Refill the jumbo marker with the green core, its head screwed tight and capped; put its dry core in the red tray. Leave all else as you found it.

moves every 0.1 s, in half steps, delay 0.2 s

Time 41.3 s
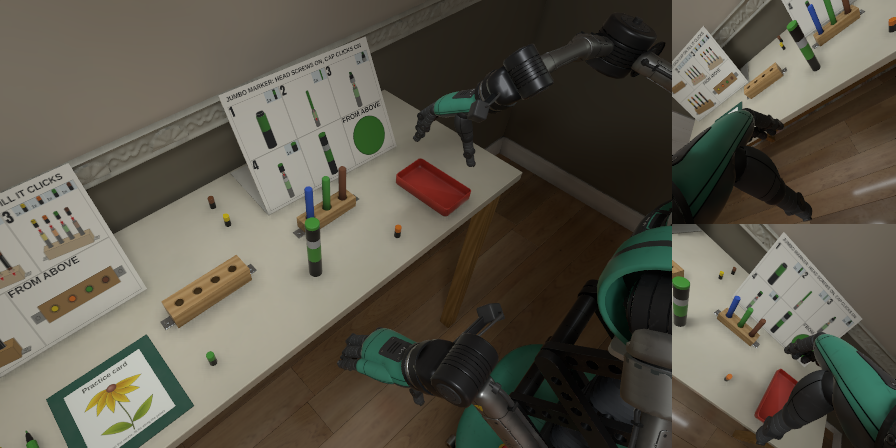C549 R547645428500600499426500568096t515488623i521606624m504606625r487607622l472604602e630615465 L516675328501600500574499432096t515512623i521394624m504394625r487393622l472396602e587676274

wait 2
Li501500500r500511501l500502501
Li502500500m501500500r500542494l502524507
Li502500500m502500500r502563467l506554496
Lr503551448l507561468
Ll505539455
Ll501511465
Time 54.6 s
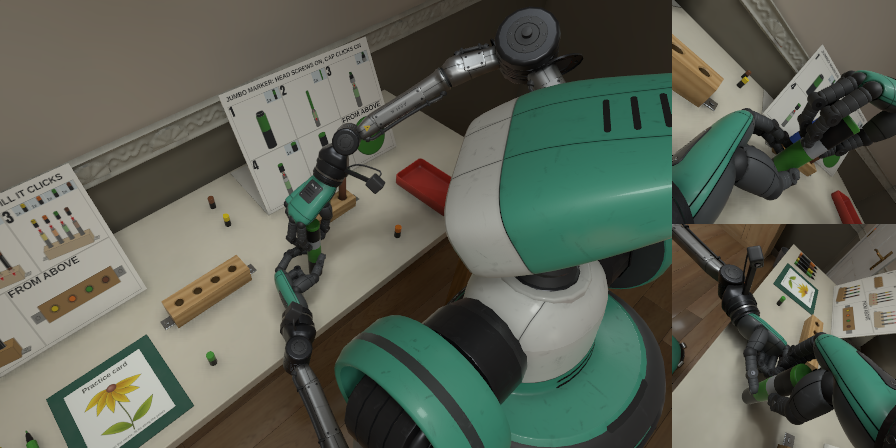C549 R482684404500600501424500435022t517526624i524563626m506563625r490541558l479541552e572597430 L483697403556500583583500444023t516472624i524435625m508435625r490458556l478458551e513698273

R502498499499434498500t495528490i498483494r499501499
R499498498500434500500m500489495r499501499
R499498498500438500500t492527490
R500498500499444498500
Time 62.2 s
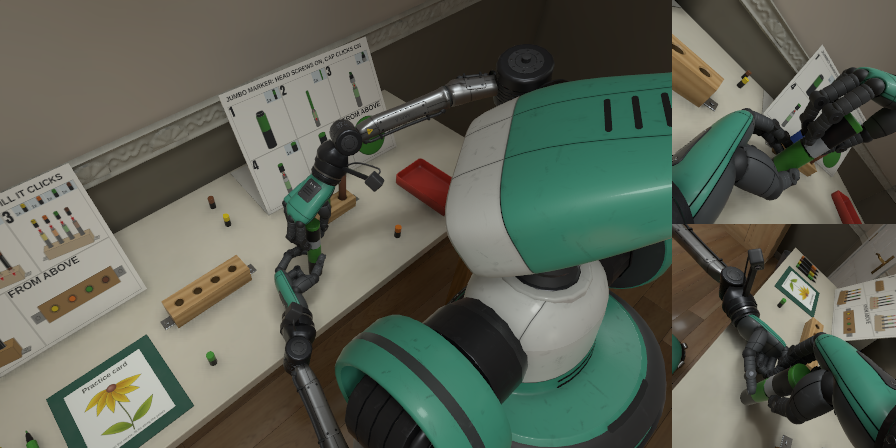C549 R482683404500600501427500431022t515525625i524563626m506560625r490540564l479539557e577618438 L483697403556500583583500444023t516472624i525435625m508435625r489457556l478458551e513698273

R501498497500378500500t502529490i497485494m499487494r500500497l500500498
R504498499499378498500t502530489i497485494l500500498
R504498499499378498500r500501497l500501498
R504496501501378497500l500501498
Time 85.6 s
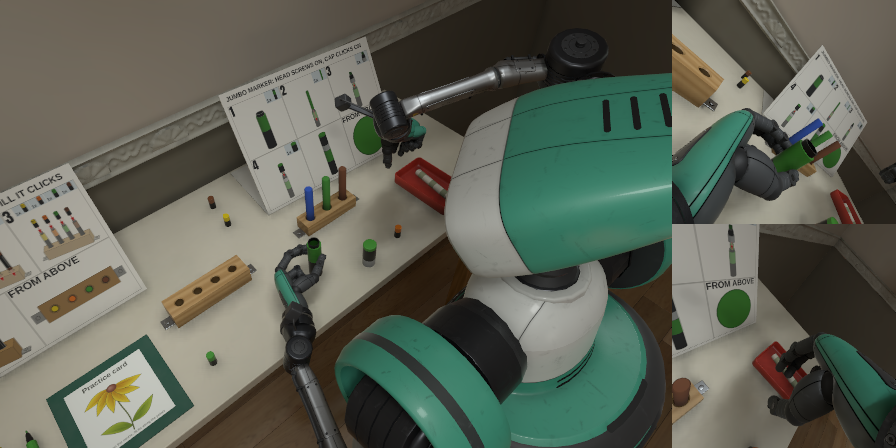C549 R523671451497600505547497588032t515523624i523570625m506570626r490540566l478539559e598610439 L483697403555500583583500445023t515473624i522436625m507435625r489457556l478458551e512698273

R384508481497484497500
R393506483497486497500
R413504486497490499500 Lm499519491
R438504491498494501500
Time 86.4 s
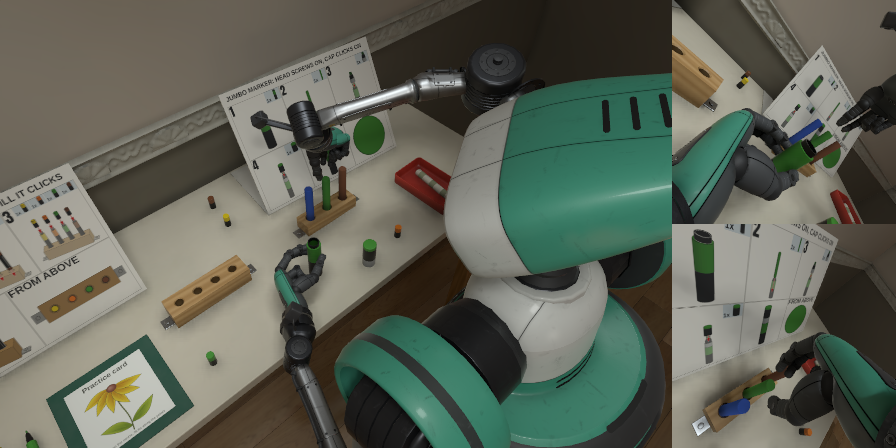C549 R488673444501600500533500594032t515523624i523570625m506570626r490540566l478539559e563612431 L483697403555500583583500445023t514473624i522436625m505435625r489457556l478458551e512698273

R502514506
R503530509
R503536508
R502534506
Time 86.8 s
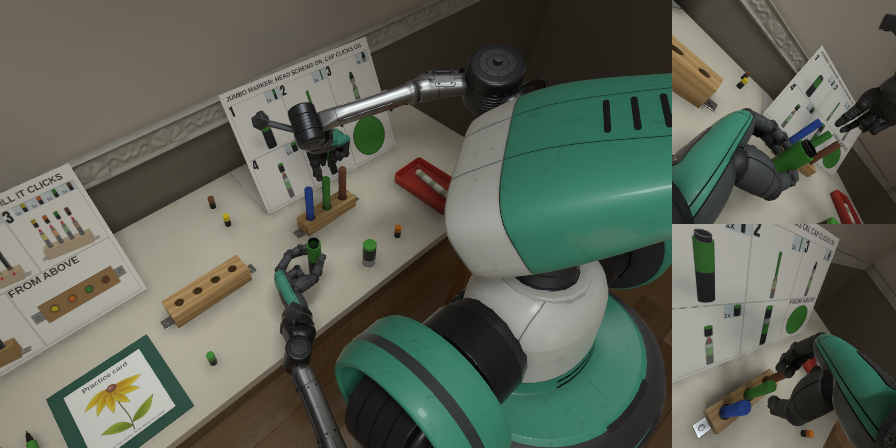C549 R488675445500600500533500594032t515523624i523570625m506570626r490540566l478539559e563613431 L483697403555500583583500445023t514473624i522436625m505435625r489457556l478458551e512698273

R501530502
R500528500t500503500i500497500m500496500
R500518500t500505500i500495500m500494500
Rt500505500m500494500
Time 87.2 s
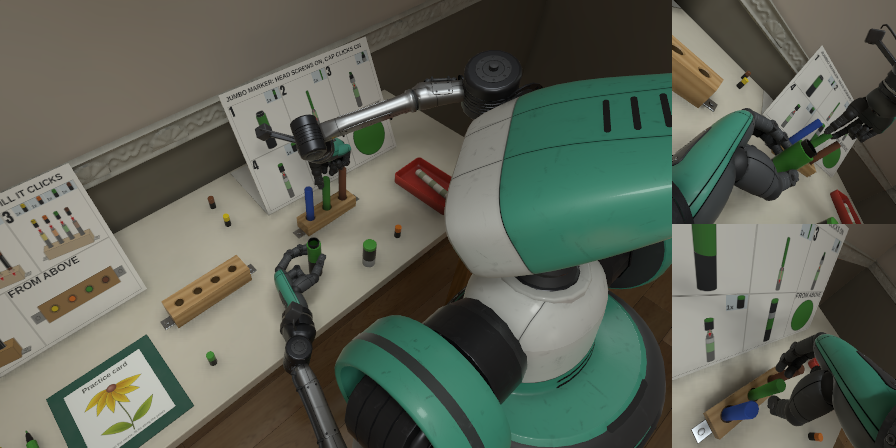C549 R488682446500600500533500594032t515523624i523570625m506570626r490540566l478539559e563616432 L483697403555500583583500445023t514473624i522436625m505435625r489457556l478458551e512698273

Rt500505500i500495500m500494500
Rt500504500i500495500m500494500
R500498500500498500500t500504500i500495500m500494500
Rt500504500i500495500m500494499
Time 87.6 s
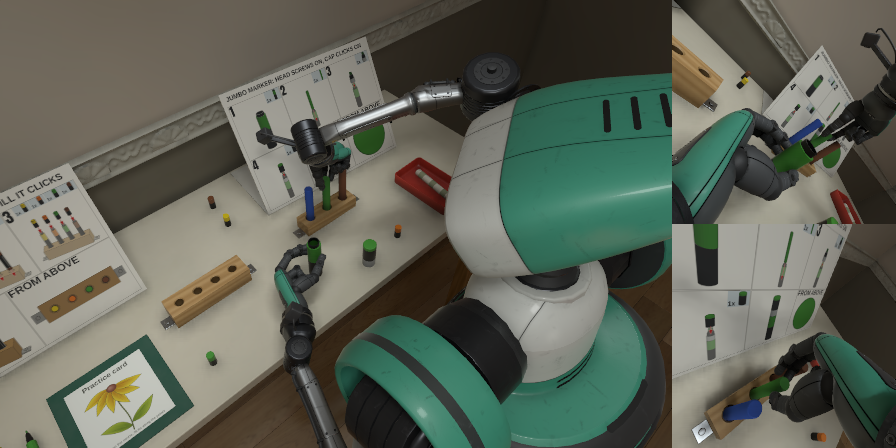C549 R488683446500600500533500594019t515529624i523564625m506562626r490540566l478539559e562617432 L483697403555500583583500445023t514473624i522436625m505435625r489457556l478458551e512698273

R498500501t499500500i500495500m500499499
Ri500495500
R500498500t500500499i500494500
R500482500i500494500
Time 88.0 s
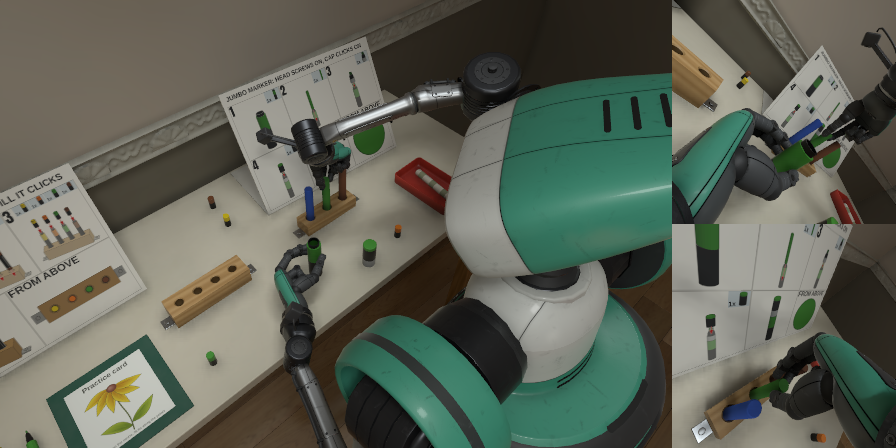C549 R488683446500600500532500595014t515530625i523558626m506559626r490540566l478539559e563617432 L483697403555500583583500445023t514473624i522436625m505435625r489457556l478458551e512698273

R500462500t500504499i500499499
R500440500t501510498i499498498m500497499r500500499l501500499
R500424500r500500497l501500497
R498404501m500496498
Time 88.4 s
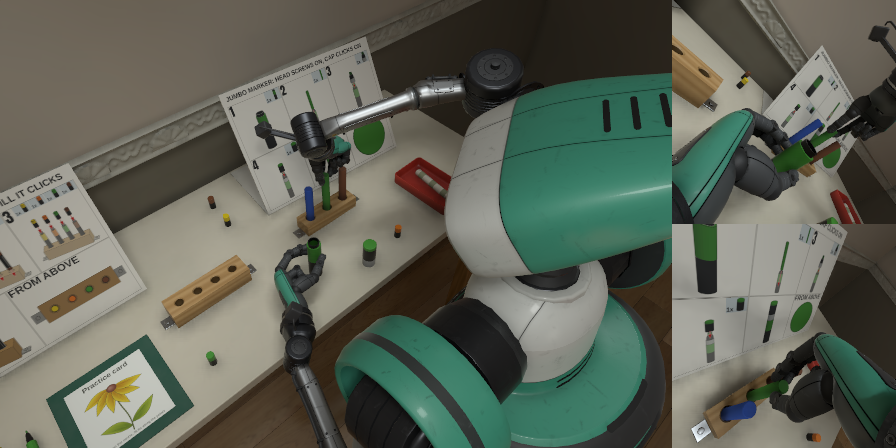C549 R488678446500600500532500595012t515529624i524555626m506559625r490540566l478539559e563615432 L483697403555500583583500445023t514473624i522436625m505435625r489457556l478458551e512698273

R499396496499502498500t501509498i499495499m500495498r500500497l501500497e502438480
R496400474t501510497i499494498r500500497l501500498e496422468
R491414448m500495498l500500498e491414454
R488448413r500500497l500500498e480432452
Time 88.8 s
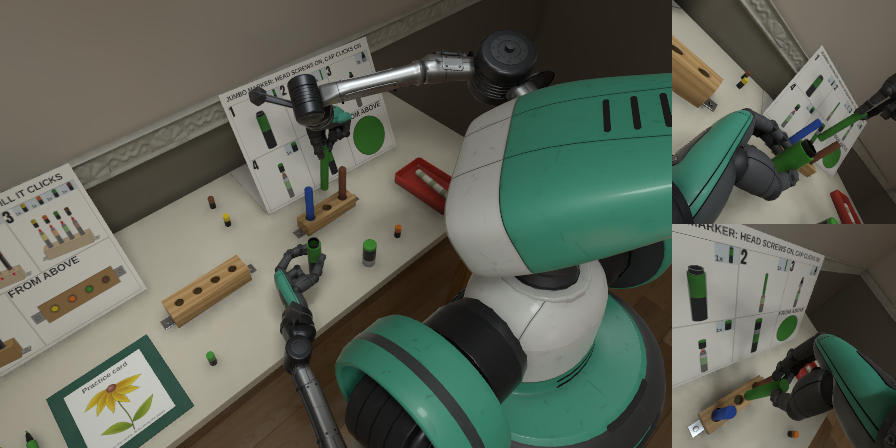C549 R488658445500600500533500594011t515532624i524555626m506559625r490540563l479539556e564606430 L483697403555500583583500445023t514473624i522436625m505435625r489457556l478458551e512698273

R484480387t501510497m500494497l500500498e468458454
R483498377t501512497m499493497r500501497l500501498e460484461
R483504379500500500500t501513496i498494498l500501498e458492461
R486508395t501514496m499493497r500501498e462484454
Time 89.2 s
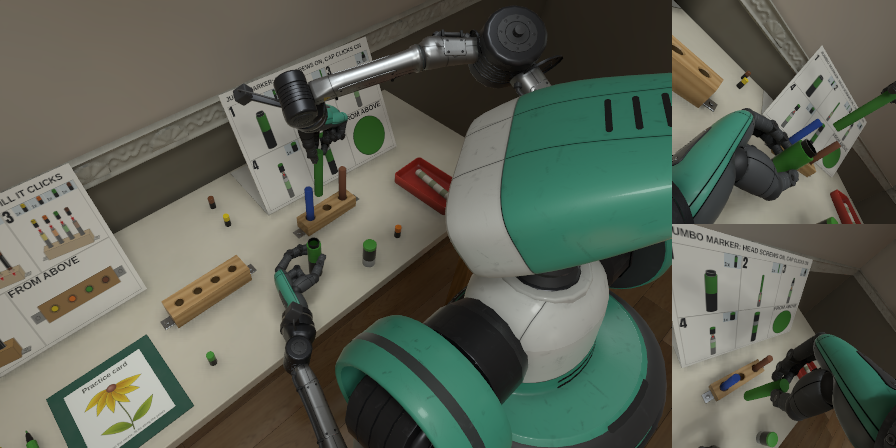C549 R486649425500600500533500595010t515532624i524555625m507559625r490540559l479539553e560592421 L483697403555500583583500445023t514473624i522436625m505435625r489457556l478458551e512698273

R490514417i499493497l500501499e469482456 Le509502503
R492524450i499493497r499501499e477496474
R495530478t501511497i499494498m500494498r499501499l500501499
R499524496t501510498i499496499l500501499
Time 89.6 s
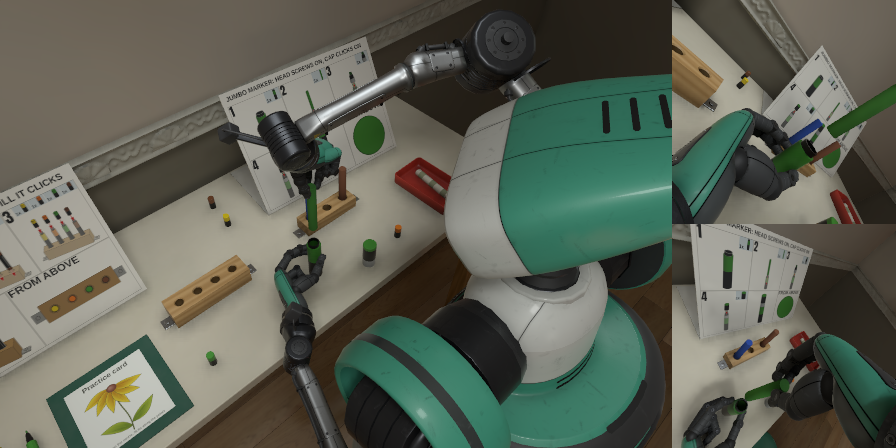C549 R483651405500600501533499594009t515532624i524554625m506559625r490541557l479541552e553589412 L483697403555500583583500445023t514473624i522435625m505435625r489457556l478458551e512698273

R500510500t501509498m500495498r500501499
Rr500502499
Rt501510497
hold
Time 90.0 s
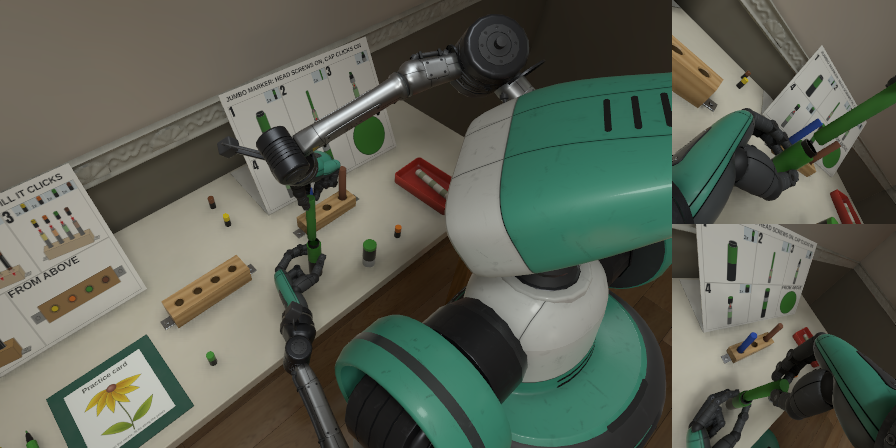C549 R483655404500600500533500594010t515532624i524555626m506559625r490542556l478542551e551590411 L483697403556500583583500444023t514473624i522436625m505435625r489457556l478458551e513698273

R501502502497500499500
R501502504
R501502504497500497500
R501504502497500497500
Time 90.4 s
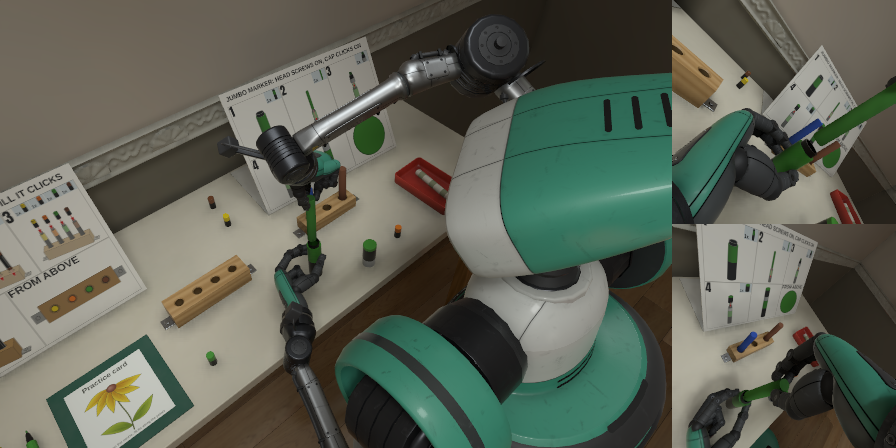C549 R483655404500600499533500594010t515532624i524555626m506559625r490543556l478542551e551590411 L483697403556500583583500444023t514473624i522436625m505435625r489457556l478458551e513698273

R500506500
R498508501
R498512501
R500518500
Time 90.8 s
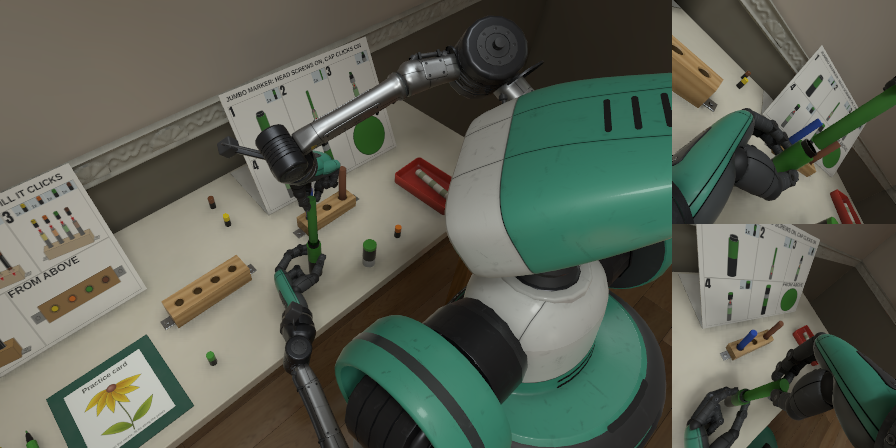C549 R483656404502600498533502594010t515532624i524555626m506559625r490543556l478542551e550591412 L483697403556500583583500444023t514473624i522436625m505435625r489457556l478458551e513698273

R500520500
R501522502
R500530500
R500544500
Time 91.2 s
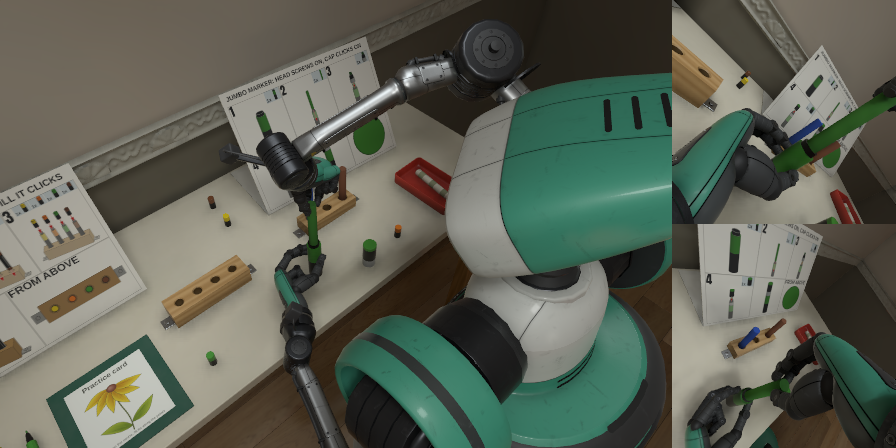C549 R483659404502600498533502594010t515532624i524555626m506559625r490543556l478542551e550592412 L483697403556500583583500444023t514473624i522436625m505435625r489457556l478458551e513698273

R498558501
R498564501
R500562500
R500554500
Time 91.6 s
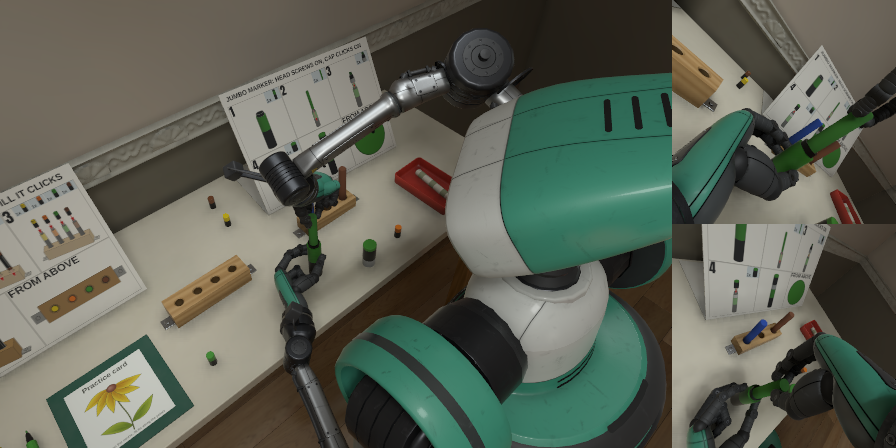C549 R483669404502600498533501594010t515532624i524555626m506559625r490543556l478542551e548596413 L483697403556500583583500444023t514473624i522436625m505435625r489457556l478458551e513698273

R498540501
R498528501e496520506
R500520500e499522511
R500518500t501507498i499496498m500495498e497526511
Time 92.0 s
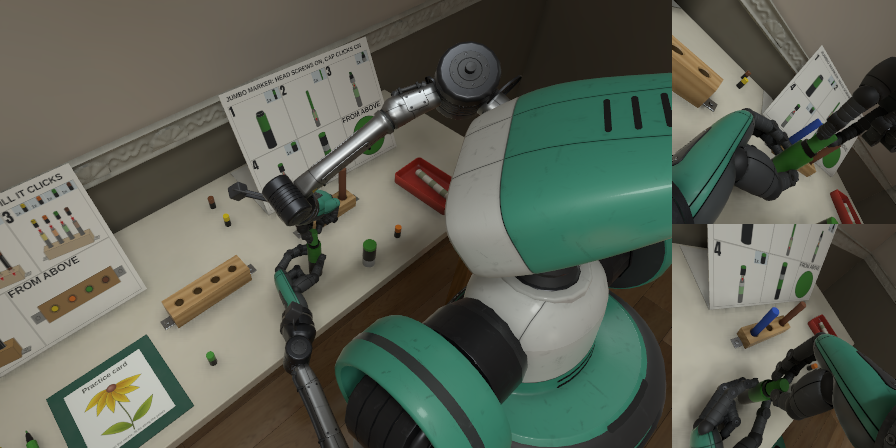C549 R482680404502600498533501594010t515532624i524555626m506559625r490543556l478542551e545601413 L483697403556500583583500444023t514473624i522436625m505435625r489457556l478458551e513698273

R498512501t500502499i500499499m500498499e500514506
R500506500t500499500i500501500m500501500
R500500500t500499500i500502500m500502500
Rt500499500i500502500m500502500
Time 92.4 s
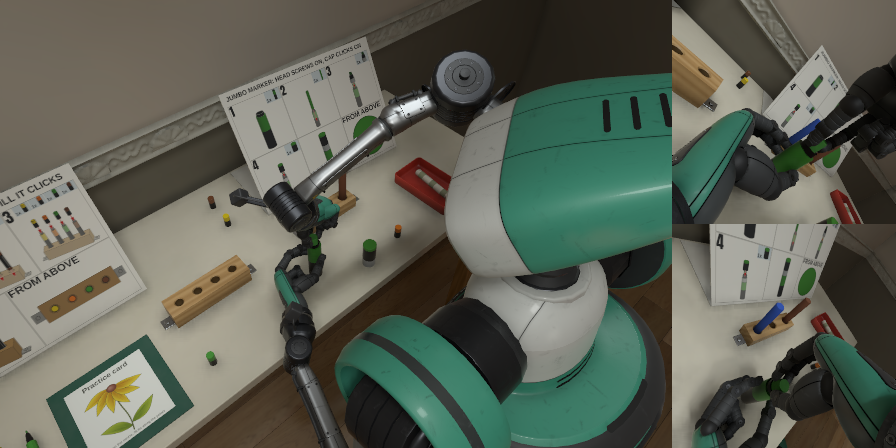C549 R482683404502600498533502594011t515531624i524555625m506559625r490543556l478542551e545606415 L483697403556500583583500444023t514473624i522436625m505435625r489457556l478458551e513698273

Rt500498500i500503500m500503500 Lt500461483i499519493m500520491
Rt500495500i500507500m500505500r500499501l500499501
Rt500490500i500514500m500510500r500499502
Rt500489500i500516500m500512500r500498506l500499504
Rt500493500r500499504l501497505 Li497520492
